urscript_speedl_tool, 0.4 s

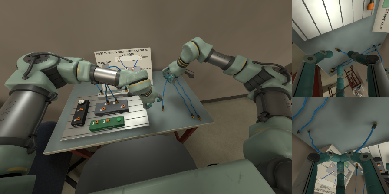R 143 394 507, -27 91 31, -79 -3 -61, 2, tips 0 -8 133, 7 2 132, -10 7 133. L 38 427 354, 27 89 37, -44 -23 87, 44, tips 0 30 146, 26 -15 146, -26 -15 146. Base. Head -10 48. Camera 574, 0 75 67, 100 0 0

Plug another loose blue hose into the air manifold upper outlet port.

speedl(in_tool([0.006, 0.002, 0.019, 0.00, -0.02, 0.01]), a=5) # right
rq_move(255) # right
set_thumb([0.000, 0.000, 0.000]) # right
set_index([0.000, 0.000, 0.000]) # right
set_middle([0.000, 0.000, 0.000]) # right
speedl(in_tool([-0.018, -0.030, 0.048, 0.03, 0.10, -0.02]), a=5) # left
rq_move(175) # left
set_thumb([0.000, 0.000, 0.000]) # left
set_index([0.000, 0.000, 0.000]) # left
set_middle([0.000, 0.000, 0.000]) # left
set_base([0.000, 0.000, 0.000])
set_head([0.00, 0.00])
